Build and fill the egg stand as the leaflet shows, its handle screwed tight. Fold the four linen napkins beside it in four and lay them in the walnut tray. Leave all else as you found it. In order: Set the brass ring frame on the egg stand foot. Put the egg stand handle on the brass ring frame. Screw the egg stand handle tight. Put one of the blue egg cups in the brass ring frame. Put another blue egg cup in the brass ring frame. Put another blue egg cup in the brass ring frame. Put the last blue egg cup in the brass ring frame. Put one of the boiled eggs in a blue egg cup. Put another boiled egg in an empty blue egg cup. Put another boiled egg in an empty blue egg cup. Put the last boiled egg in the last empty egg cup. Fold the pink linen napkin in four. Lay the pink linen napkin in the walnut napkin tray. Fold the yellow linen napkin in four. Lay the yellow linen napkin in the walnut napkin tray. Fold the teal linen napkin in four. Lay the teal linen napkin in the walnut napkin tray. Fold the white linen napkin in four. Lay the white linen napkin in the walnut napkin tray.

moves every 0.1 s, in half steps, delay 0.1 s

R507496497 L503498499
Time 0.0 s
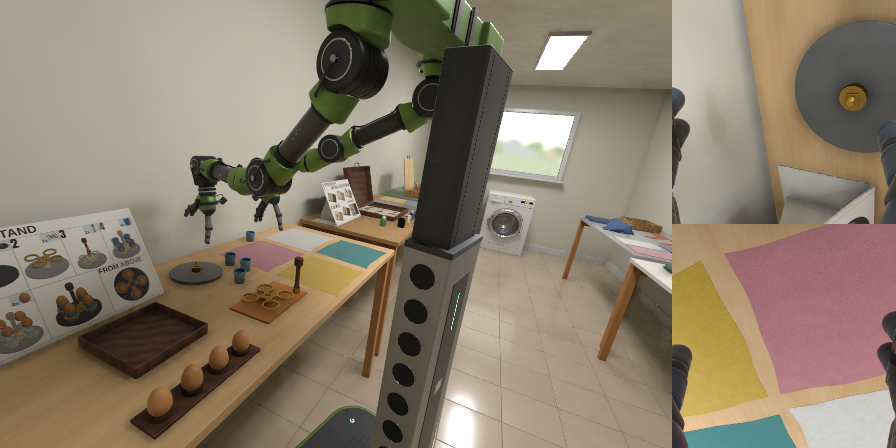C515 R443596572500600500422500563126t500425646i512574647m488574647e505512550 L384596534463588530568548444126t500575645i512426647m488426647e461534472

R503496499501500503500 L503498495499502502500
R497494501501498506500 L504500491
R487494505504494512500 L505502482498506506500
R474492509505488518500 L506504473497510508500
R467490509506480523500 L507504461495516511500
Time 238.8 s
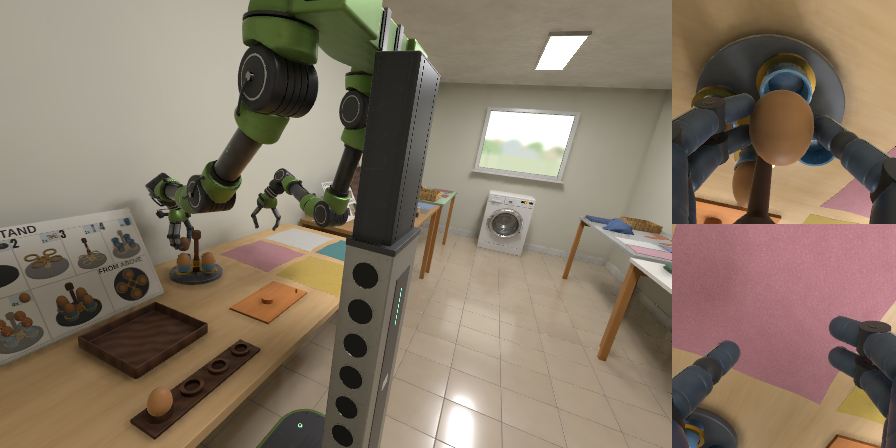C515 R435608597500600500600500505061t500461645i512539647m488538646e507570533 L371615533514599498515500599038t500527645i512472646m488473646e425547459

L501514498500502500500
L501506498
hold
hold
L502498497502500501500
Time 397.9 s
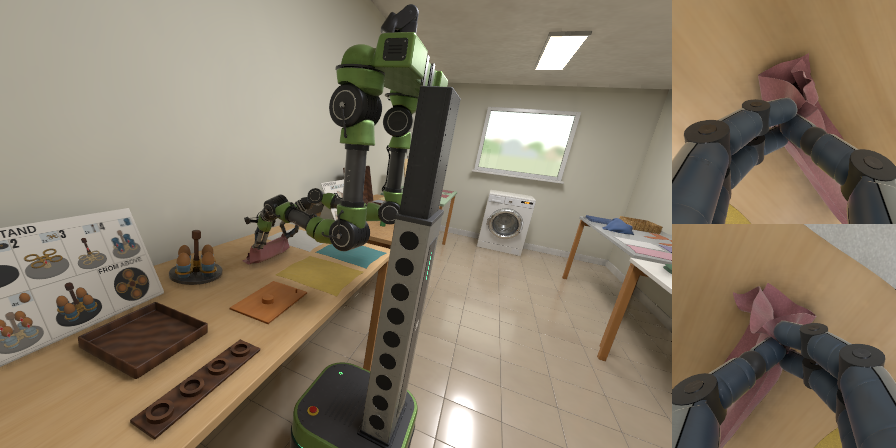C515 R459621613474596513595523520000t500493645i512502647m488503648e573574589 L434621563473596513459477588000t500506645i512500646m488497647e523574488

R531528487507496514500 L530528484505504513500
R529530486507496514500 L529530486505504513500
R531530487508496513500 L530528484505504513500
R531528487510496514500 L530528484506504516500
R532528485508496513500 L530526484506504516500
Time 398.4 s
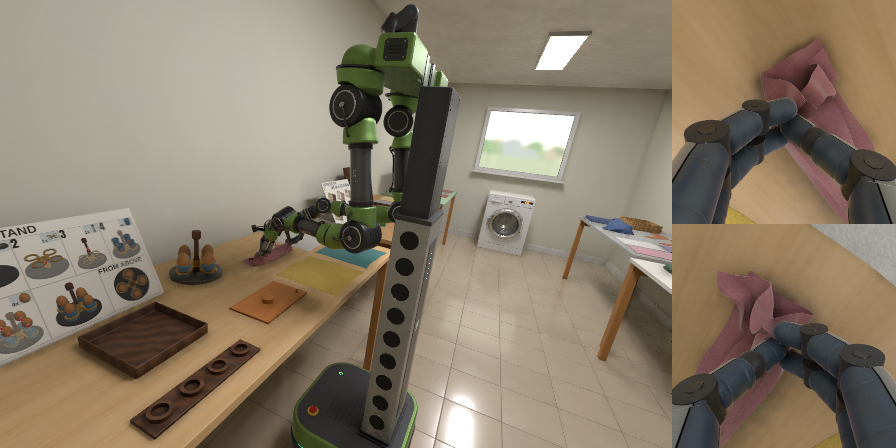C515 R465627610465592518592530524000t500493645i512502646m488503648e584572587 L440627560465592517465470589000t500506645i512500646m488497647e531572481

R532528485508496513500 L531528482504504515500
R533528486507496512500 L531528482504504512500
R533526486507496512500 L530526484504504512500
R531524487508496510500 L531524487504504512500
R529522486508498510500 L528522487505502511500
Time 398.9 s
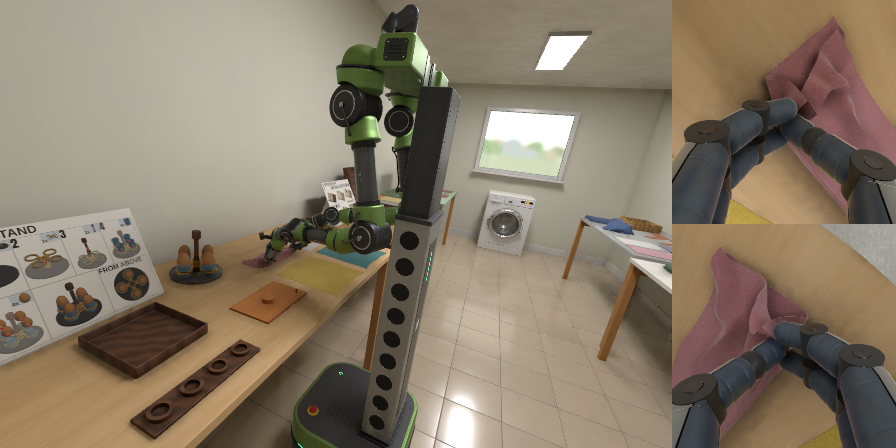C515 R471632607456587521588537529000t500493645i512502646m488503648e593570587 L446632557456587522471463588000t500506645i512500646m488497647e537570474

R522518488506498509500 L525518488503502509500
R520514492504498508500 L519514489503502507500
R513510495 L513510492501502506500
R509506497 L508506496
R507504497502500501500
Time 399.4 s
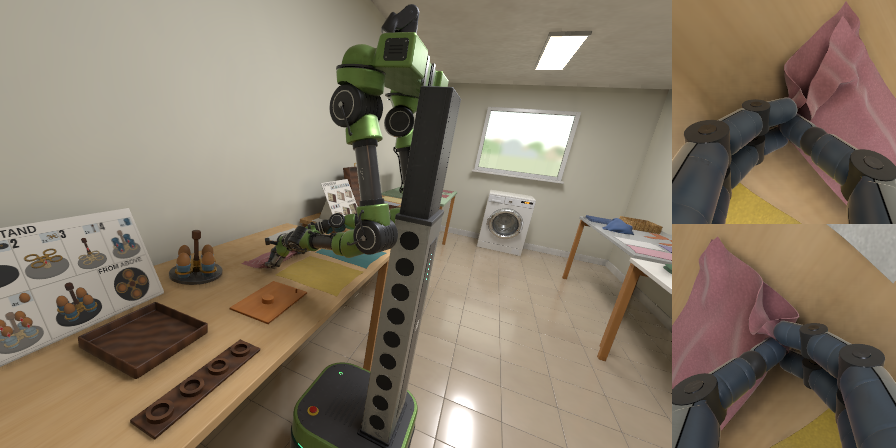C515 R475636605452584524586540531000t500493645i512502646m488503648e598569587 L450636555452584524474460588000t500506645i512500646m488497647e540568470

R503502499
L501500498
hold
hold
hold
Ri500481490
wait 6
R503498499t500524486i500482490m500480489 L501498498t500478487i500516491m500519489
R504496501t500515491i500492494m500490493 L502498497t500484491i500510494m500513492
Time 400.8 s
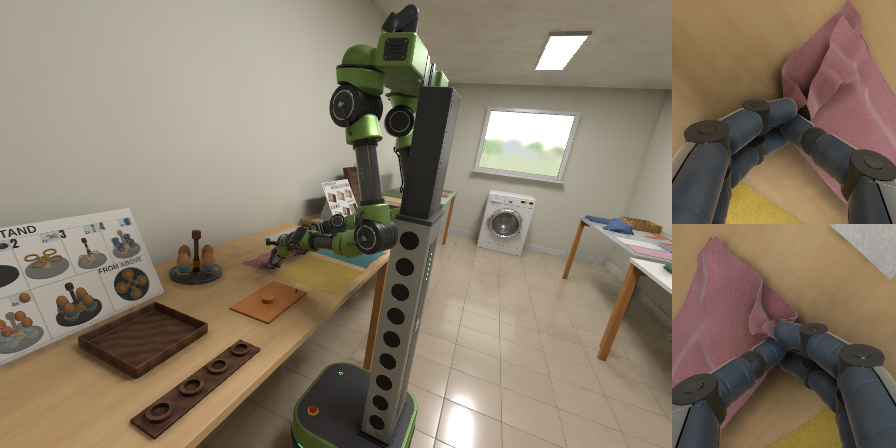C515 R475636605451584524586541532000t500493645i512502646m488503648e599568587 L450636555452584524474460588000t500506645i512500646m488497647e541568469

R509496501t500497498i500508499m500508499 L504496493t500501498i500493499m500496497
R511496502t500486500i500518500m500519500 L506496492t500515501i500480501m500484500
R512496503t500484501i500519501m500518500 L505494489t500518501i500480501m500486499
R511494502t500486501i500515501 L506494492t500517502i500483502m500484501
R509492501t500495501i500506501m500505500 L504492493t500507501i500493501m500492501
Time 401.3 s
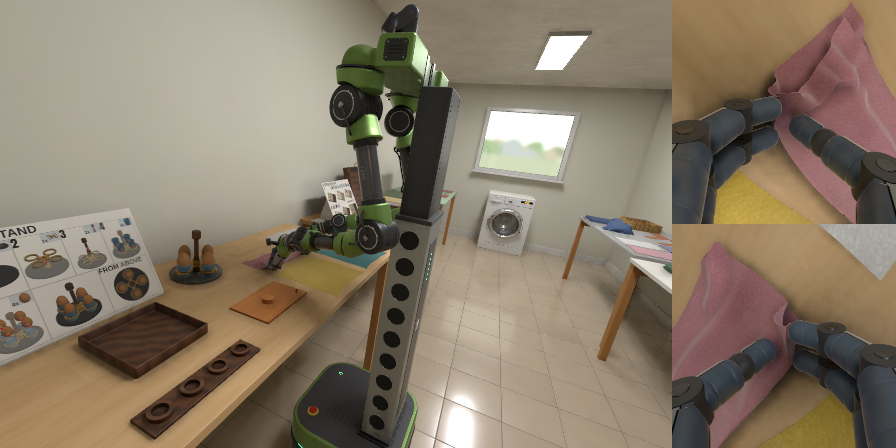C515 R477635605451584524586541532016t500483645i512515646m488516647e600568587 L451635554452584524474460588013t500516645i512486646m488486646e542567469

R507490500t500499500i500502500 L503492495t500501500
R506488499499498497500 L502490497498502499500t500499500m500499500
R503486499501496496500t500499500i500501500m500501500 L502488497497504498500t500499500i500499500m500499500
R500480500499492490500t500499500 L502480501493508493500t500501500
R497472501500488486500t500498500i500502500m500502500 L498474503490512491500t500502500i500498500m500498500
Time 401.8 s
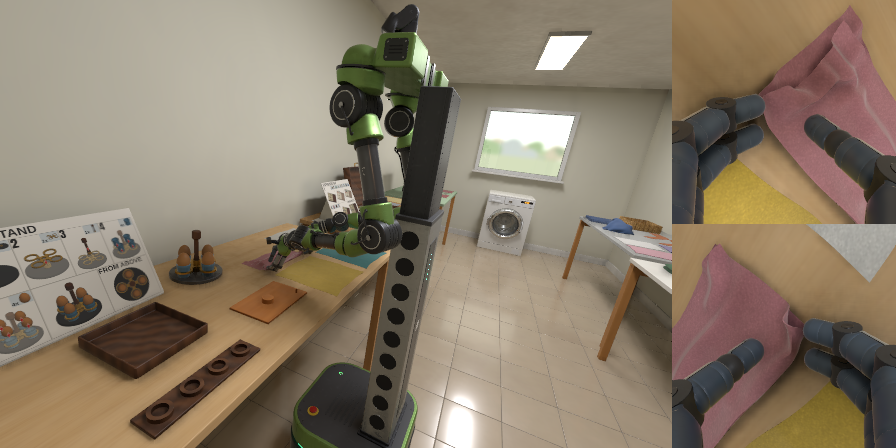C515 R478633605452584524586540532027t500477645i512522647m488521647e602567586 L452634553452585524475461589027t500523645i512479647m488479647e543567468

R494470501501484481500 L493470510486516486500
R494470501502482479500t500498500i500503500m500503500 L489468512482518483500t500502500i500497500m500497500
R492476497501480481500i500502500 L482470519481522482500t500502500
R490480493501480481500t500497500i500503500m500503500 L477474523481524482500t500503500i500497500m500497500
R489482488500478483500t500498500 L470478530482526483500t500502500
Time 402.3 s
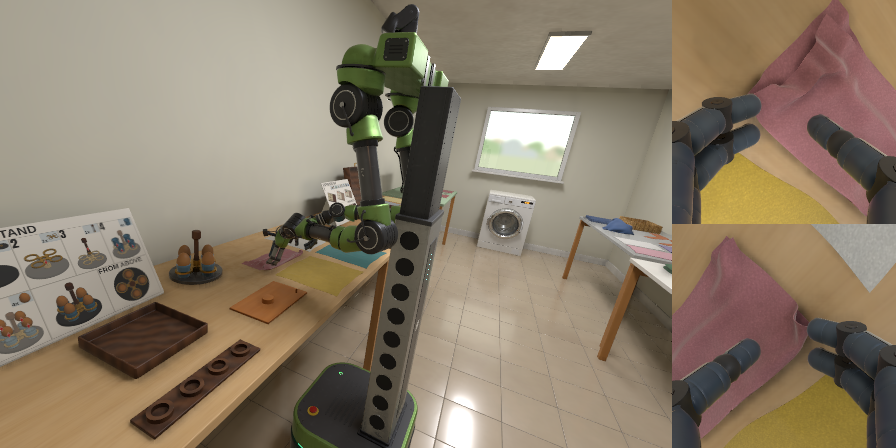C515 R478628605460590520586529542032t500475645i512525647m488524647e598568585 L451628554463591520482472594033t500525646i512476647m488476647e541569473

R488484485501478481500t500497500i500503500m500503500 L467480535482526483500t500502500i500498500m500497500
R485484483500478483500i500502500 L463482540484526484500m500498500
R483486479501478484500t500497500i500503500m500503500 L461484544484524484500t500503500i500497500m500498500
R483488479501478484500i500502500 L460486545485524483500t500502500
R484490477501478484500t500498500i500502500 L462486546485524483500t500503500i500497500m500498500
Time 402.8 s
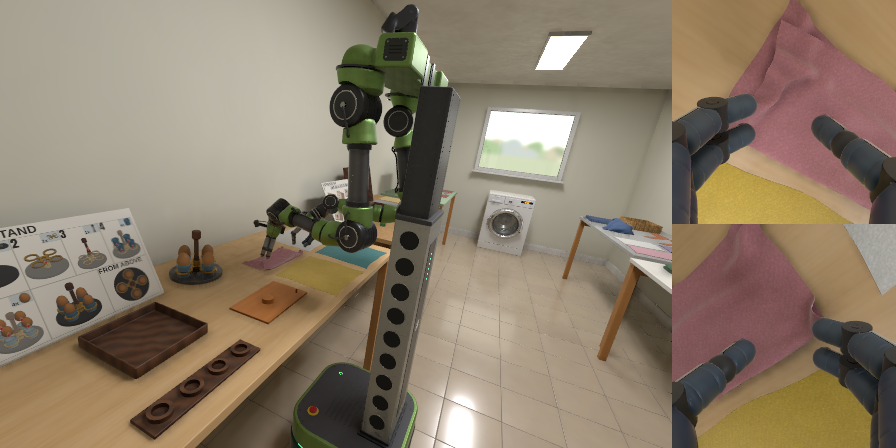C515 R475625602469594514581518555039t500471646i512528647m488528647e591571586 L444624562477596513498486599039t500528646i512473647m488473647e526573485

R484492477500478483500 L465488549485526483500
R482494476500478483500 L466492550485526483500t500501500
R481496475498476484500 L473496551485528483500
R480500472500476486500 L476498554488528482500
R480500469499476487500 L480500554491530482500
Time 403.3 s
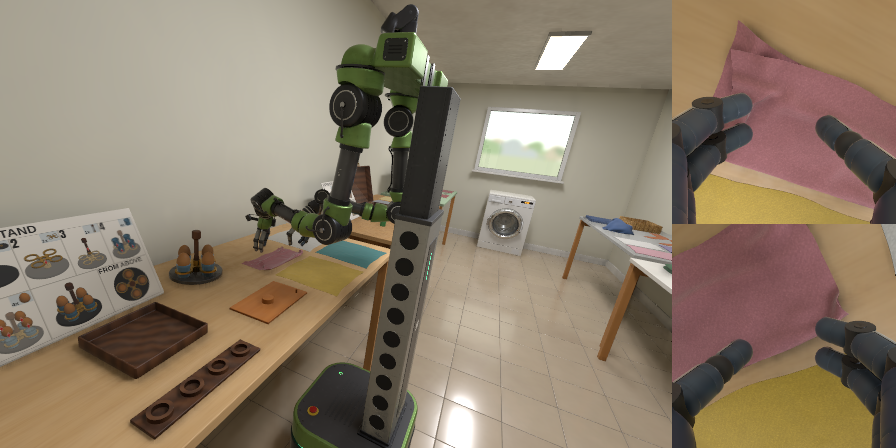C515 R471623597479597510573509568043t500469646i512530647m488529647e581573589 L437623572491599505516496599043t500531646i512470647m488471647e507573500

R481500468499476487500 L484502557491530482500
R482502469499476487500 L489506553492528483500
R482504469498478489500 L493508550493526486500
R485504476498482492500 L498508539493520488500
R490502483499488494500 L500504529496514492500
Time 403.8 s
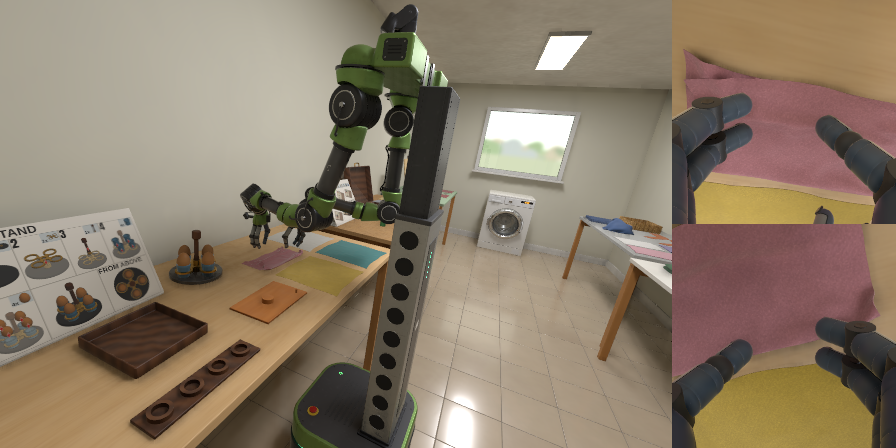C515 R467624591487599507560503580043t500469646i512530647m488529647e570574590 L433624584504600498536500593043t500531646i512470647m488471647e492568513

R497502491
L501500506499504497500
R502500497500498500500
hold
hold
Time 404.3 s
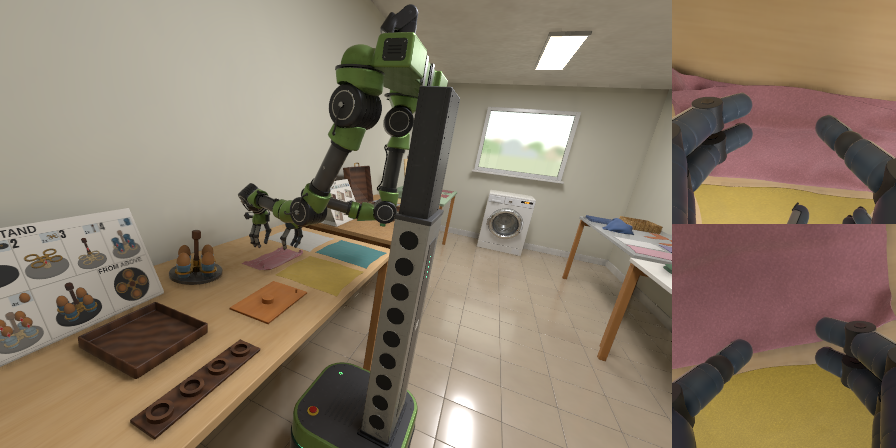C515 R465625588489599506556502583043t500469646i512530647m488529647e567574591 L433625588508600496542501591043t500531646i512470647m488471647e487566518

hold
R499500497 L503500499m500499500
R500502493t500499500i500501500m500501500 L506502502t500501500i500499500
R499504487501500498500 L511506505
R498508482503498499500t500498500i500502500m500502500 L513510509498502499500t500502500m500498500
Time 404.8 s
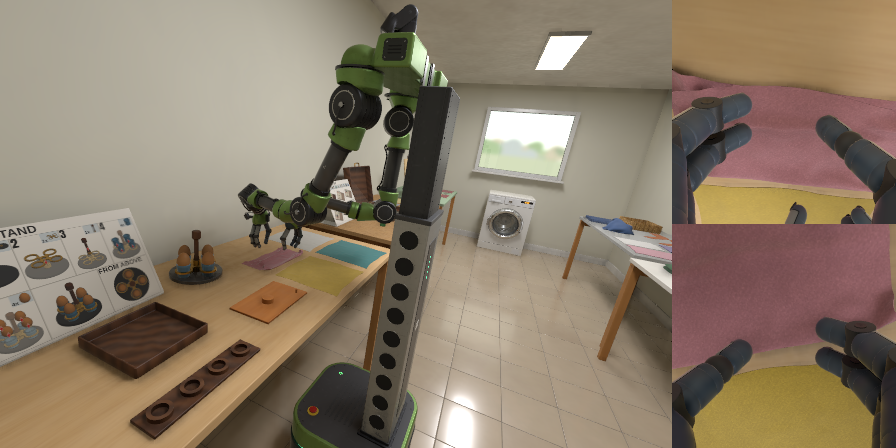C515 R465625588489599506555501583043t500469646i512530647m488530647e567574591 L434625588508600496542501591044t500531646i512470647m488470647e487566518

R496512478 L517514511497502498500
R495516475504498501500t500498500i500502500m500502500 L517518514495504497500t500502500i500498500m500498500
R495520475506498499500 L518520512495504497500
R495522475506498499500m500502500 L515522513495504497500m500498500
R495524479506498499500t500499500i500501500 L515524510t500501500
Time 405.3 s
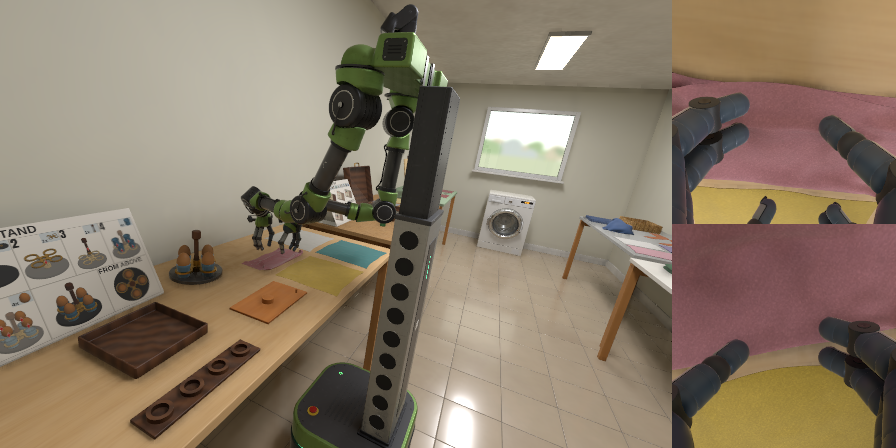C515 R464628583490599509554498584048t500467645i512532647m488532647e566574591 L437629590510599492544502590048t500533646i512468647m488468647e487565520

R495528482 L514528507497502498500
R496530488503498499500 L512530503
R498532492 L509528501
R499528494 L506526499
R501524496 L504522501
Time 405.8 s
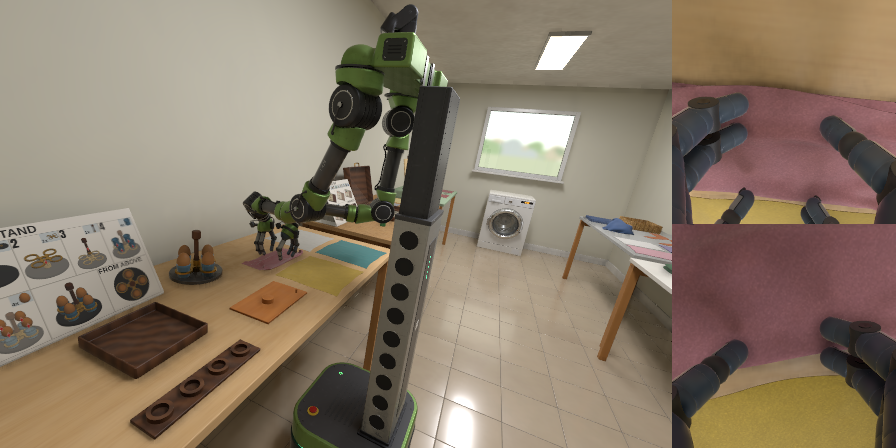C515 R462635581490599511553496585049t500466645i512533647m488533647e564574591 L439635592511599490545504589050t500534646i512468647m488467647e486564522

R499518497 L503518499
R501512498
R501506498 L500506500
L501504498
hold
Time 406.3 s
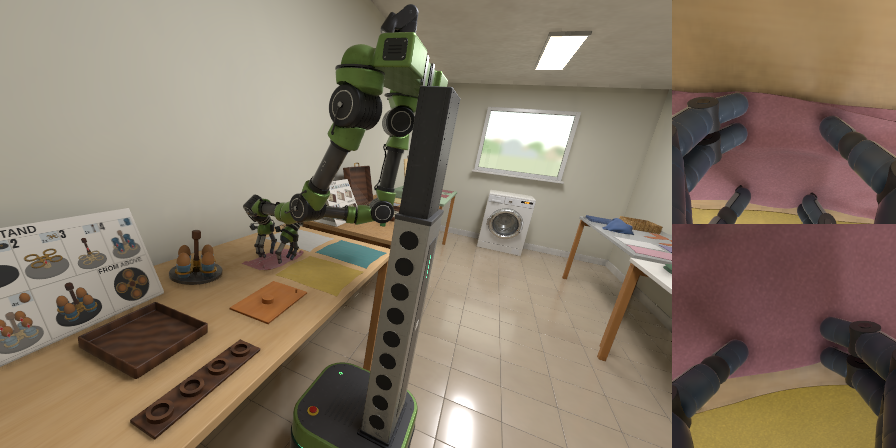C515 R462638580490599511553496585049t500466645i512533647m488533647e563574591 L439638592511599491545503589049t500533645i512467647m488467647e486564522

hold
R500502500t500504500i500496500m500495500 Lt500496500i500505499m500505499
R500502500501500498500t500505500i500495500m500494500 L501502498497500501500t500495500
Ri500495500 Li500505500m500505500
R503502499504500498500t500505500i500495500m500494500 L501502498496500502500t500495500i500504500m500504500
R503502499t500505500i500495500m500494500 Lt500495500i500504500m500504500
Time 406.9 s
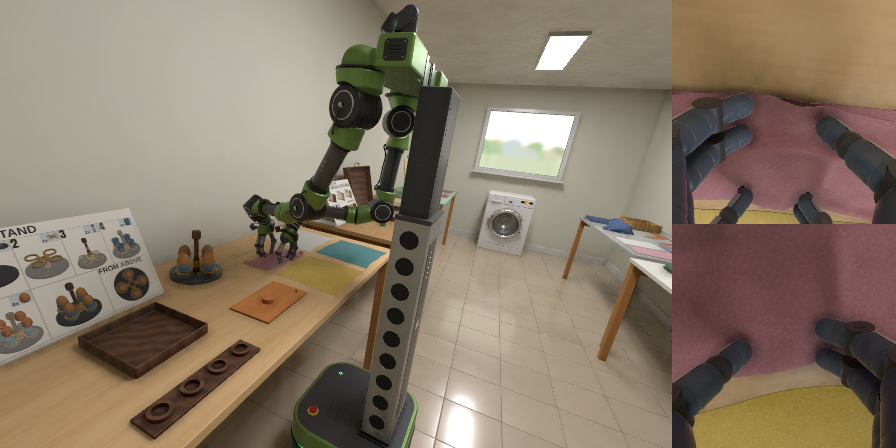C515 R462638580490599511553496585041t500470645i512529647m488529647e563574591 L439638592511599490545504589042t500530645i512471646m488471646e486564523

Ri500495500m500494500 Li500505500m500505500
R503502499504500498500t500505500i500495500m500494499 L502504497497502501500t500496500i500505500m500505500
Rt500505500i500495500m500494499 L504504498496502502500t500496500i500504500m500504500
R503502499504502498500i500495500m500494500 Lt500496500i500505500m500505500
R502502501504502498500t500504500i500495500m500495500 L504504498496500502500t500496500i500504500m500504500
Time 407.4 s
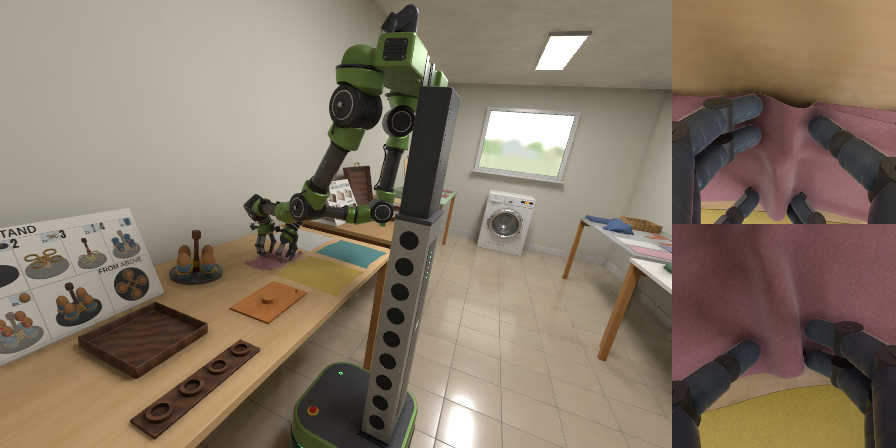C515 R462638580491599513553494585028t500476645i512522647m488520647e562574591 L439638592510599489546505589031t500525645i512477646m488477646e486564523

Rt500504500i500495500m500495500 L502504497496500502500t500496500i500504500m500504500
R500502500504500498500i500495500m500495500 L502502497494500501500i500505500m500504500
Rt500504501i500495500m500495500 L502502497493500503500t500497500m500504500
Ri500495500m500495500 L502502497493500503500t500497501i500505500m500504500
Rt500504501i500495500m500495500 Lt500497501i500505500m500504500
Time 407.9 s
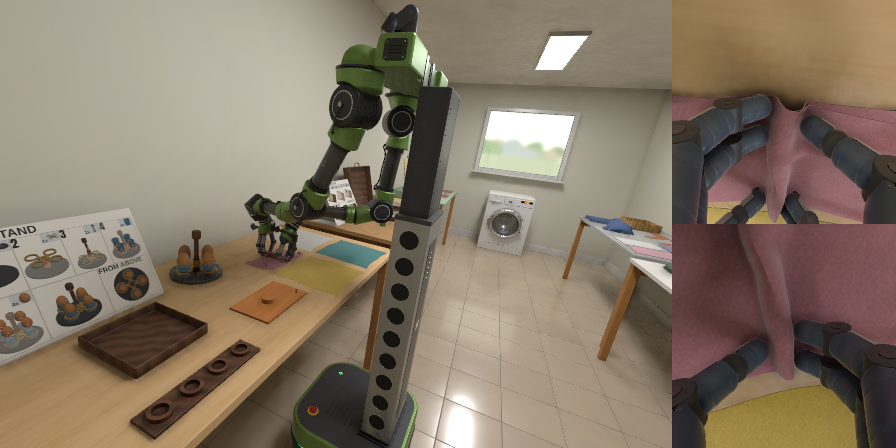C515 R462638580492599514553492584015t500481645i512515647m488513647e562574591 L439638592509599487546508588019t500520645i512484646m488483646e486563524

Rt500505500i500494500m500495500 Lt500497501i500505500m500504500
Rt500505500i500494500m500495500 L502504497t500496500i500505500m500504500
Rt500505500i500494500m500494500 Lt500496500i500505500m500505500
Rt500505500i500494500m500494500 Lt500496500i500505500m500505500
Rt500505500i500494500m500494500 Lt500496501i500505500m500505500
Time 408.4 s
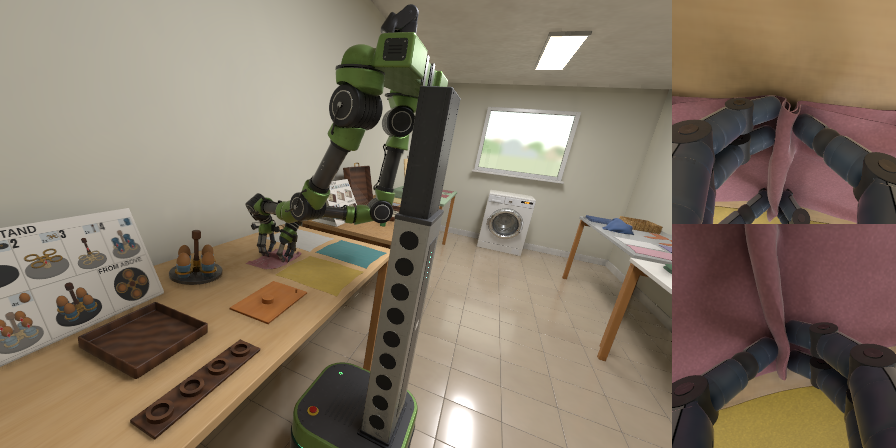C515 R462638580493599515553491584002t500488645i512507647m488507647e562574591 L439638592508599485546510588007t500514645i512490647m488489646e486563524

Rt500506500i500494499 Lt500496501i500505500m500505500
Rt500506497i500493497m500494497 Lt500496500i500505500m500505500
Rt500516492i500486493m500487493 Lt500499500i500506500m500506500
Rt500525486i500479489m500480489 Li500507499m500507499
Rt500527485i500478488m500478489 Lt500494498i500505498m500506498
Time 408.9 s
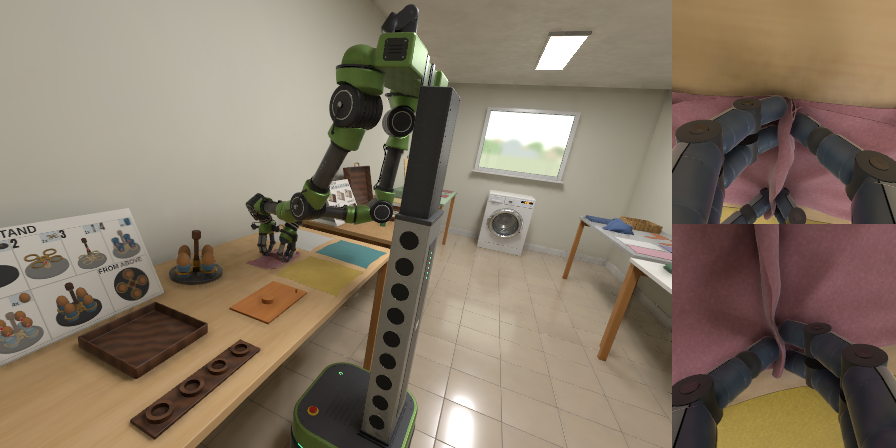C515 R462638580493599515553491584000t500489646i512505648m488504647e561574591 L439637592508599485546510588001t500511646i512494648m488493648e486563524

Lt500484493i500512494m500512494
Lt500476488i500518490m500518490
Lt500474486i500521489m500521489
Lm500520489
L501504498t500477487
hold
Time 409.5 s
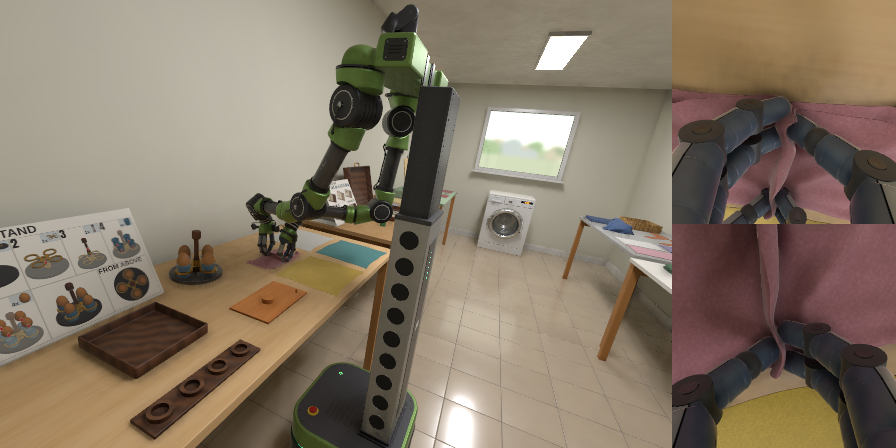C515 R462638580493599515553491584000t500489646i512504647m488504647e561574591 L439637592507599485546510588000t500508645i512496647m488495647e486563524

hold
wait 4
R503500499 L501502498
R503496499 L501498498
R503488499497500501500 L501488498501500498500
R503478499 L501478498
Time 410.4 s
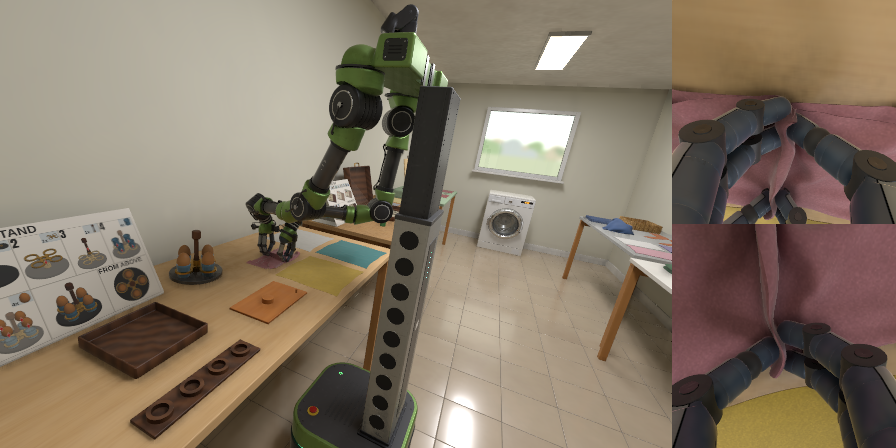C515 R462637580493599515553491584000t500490646i512504647m488504647e562574591 L439637592508599485546510588000t500508645i512496647m488495647e486563524

R503466499496500502500 L501466498504500498500i500519490
R503456499496500502500 L501456498506500499500
R503448499495498504500 L501448498507498497500
R503444499495498504500 L500444500507498497500
R503442499495498504500 L500442500505498496500
